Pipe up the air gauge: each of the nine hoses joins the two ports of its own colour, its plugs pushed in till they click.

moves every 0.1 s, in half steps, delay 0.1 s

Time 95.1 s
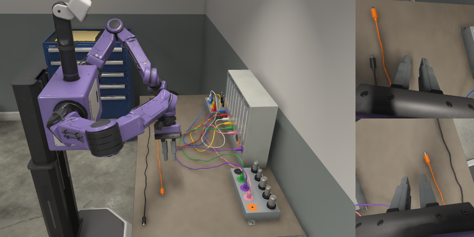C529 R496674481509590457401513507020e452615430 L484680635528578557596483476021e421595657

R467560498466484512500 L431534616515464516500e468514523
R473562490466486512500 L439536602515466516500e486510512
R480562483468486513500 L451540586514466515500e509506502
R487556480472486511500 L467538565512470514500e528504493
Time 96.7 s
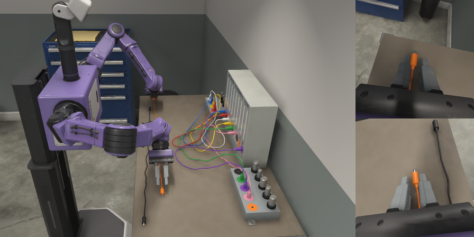C529 R490696470508571430401500489020e461621438 L468696668492571570599501511021e419602663

R500526490 L499526512
R501518496
L500508500
hold
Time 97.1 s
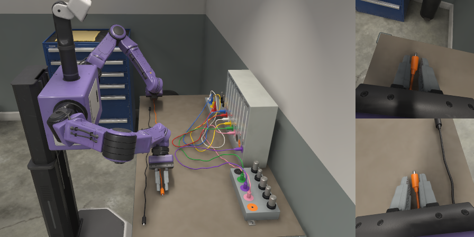C529 R490700469508571430401500488020e461625436 L468700670491571570599500512021e420604664

hold
hold
R500502500500500500480 L500504500500500500480
hold
hold
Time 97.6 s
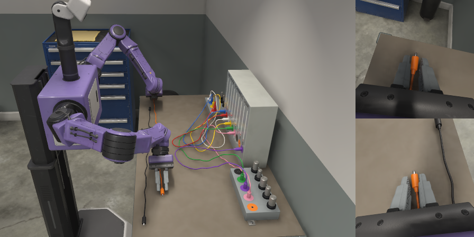C529 R490700469508571430401500488013e461625436 L468700670491571570599500512016e420604664

hold
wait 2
R503486502503502500500 L503490492497502500500e488500503
R506472505505504496500 L508474483497506498500e482492501
R511458506512506494500 L519456464496512495500e480482497
